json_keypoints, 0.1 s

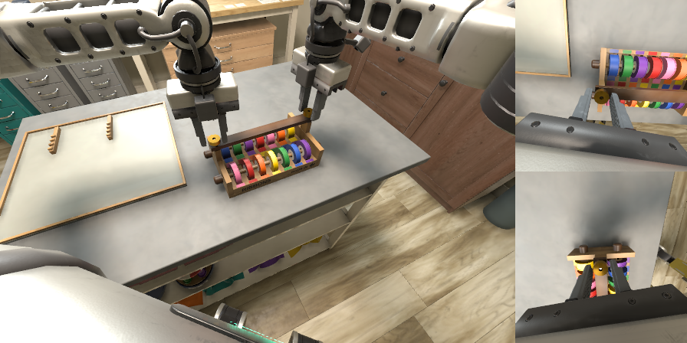R 549 38 122, 0 0 -100, -62 -78 0, 32. L 396 211 123, 0 0 -100, 53 -85 0, 32. Base. Head 18 52. Camera 112 23 428, 59 19 -79, 31 -95 0
{"right": {"points": [548.6, 37.8, 242.5, 565.1, 58.1, 122.5, 532.8, 17.6, 122.4]}, "left": {"points": [395.9, 210.8, 242.6, 409.8, 188.5, 122.6, 382.1, 232.7, 122.6]}, "base": [0.0, 0.0, 0.000], "head": [0.312, 0.906]}

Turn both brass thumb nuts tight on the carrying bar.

{"right": {"points": [548.7, 37.6, 242.5, 554.0, 63.2, 122.5, 544.0, 12.4, 122.4]}, "left": {"points": [396.0, 210.7, 242.6, 418.5, 197.3, 122.7, 373.6, 223.8, 122.6]}, "head": [0.311, 0.906]}
